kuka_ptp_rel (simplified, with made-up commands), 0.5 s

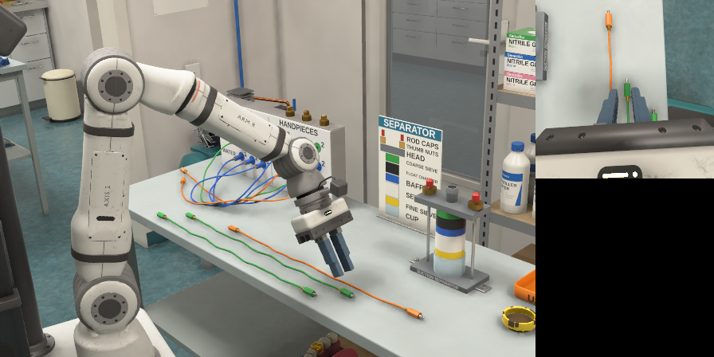R joints 9 4 123 -38 46 89, 470 -167 55, 14 -47 -87, -96 -29 0, 19. Torso joints 337. Base. Camera -160 -1192 722, 40 84 -37, 89 -45 -6

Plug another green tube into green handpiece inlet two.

PTP_REL {A1 0.24, A2 1.06, A3 0.13, A4 -0.45, A5 -0.33, A6 2.00}
